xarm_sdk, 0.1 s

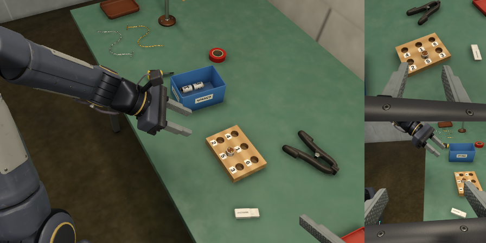R 363 -38 327, 6 92 -39, 100 -7 1, 110. L 453 311 181, 69 -42 -59, -57 -81 -9, 48. Camera 152 -77 813, 37 49 -79, 82 -57 3
right.set_servo_cartesian([363.3, -38.1, 327.4, 178.8, -67.0, 87.3])
right.set_gripper_position(850)
left.set_servo_cartesian([453.1, 311.4, 180.6, -170.9, -53.6, -42.4])
left.set_gripper_position(370)

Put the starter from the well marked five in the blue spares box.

right.set_servo_cartesian([363.4, -38.2, 327.7, 178.7, -67.1, 87.5])
left.set_servo_cartesian([495.5, 291.2, 145.3, -176.1, -50.3, -39.9])
